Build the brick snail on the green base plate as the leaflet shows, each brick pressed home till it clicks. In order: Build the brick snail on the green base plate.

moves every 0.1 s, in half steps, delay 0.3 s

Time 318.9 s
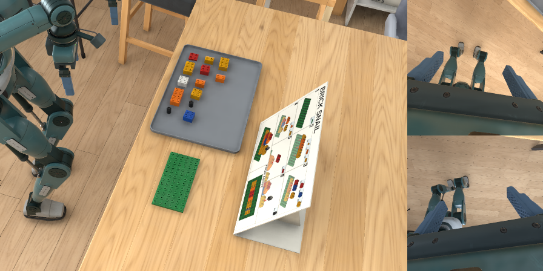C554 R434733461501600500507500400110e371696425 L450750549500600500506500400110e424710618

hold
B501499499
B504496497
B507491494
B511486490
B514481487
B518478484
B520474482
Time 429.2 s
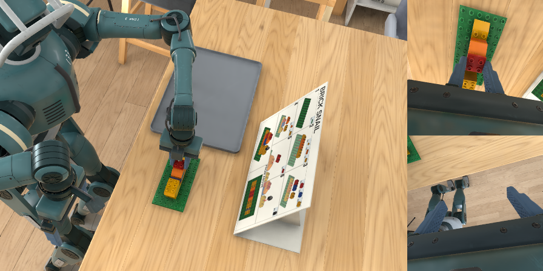C554 R450733361501600500472500404110e377696349 L506793435500600499596500473031e499730510

L500520500
L500518500
L500516500499500503500
hold
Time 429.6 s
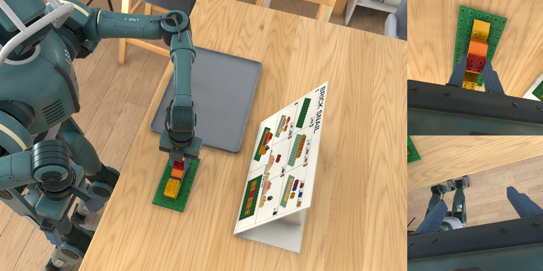C554 R449733361501600500472500404110e377696349 L506794435501600500596499473031e499730510

L498514501498500501500
L498508501
L500502500
L500500500501500502500
hold
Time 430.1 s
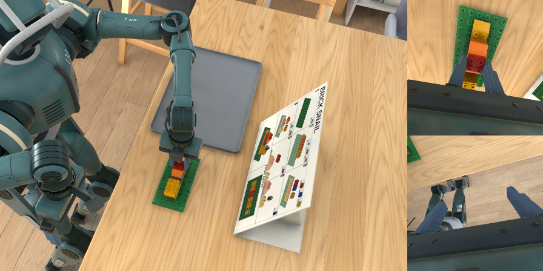C554 R449733361501600500472500404110e377696349 L506794435501600499596499473031e499730510

hold
L498500501500500500513
hold
L500500500
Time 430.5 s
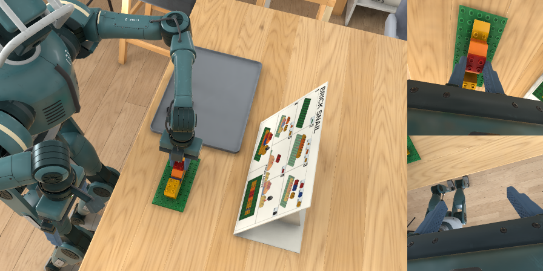C554 R450733361501600500472500404110e377696349 L506794435500600499596500473031e499730510

hold
hold
L500490500
L499476503
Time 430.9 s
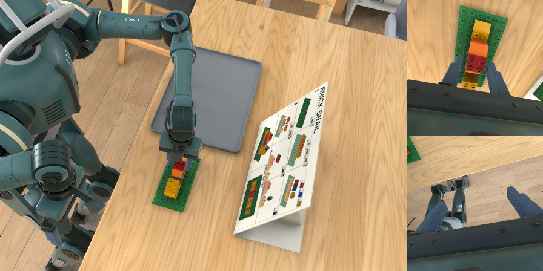C554 R450733361501600500472500404110e377696349 L506794435500600499596500473044e499730510

L500456514
L495446532
L492456563
L487476593
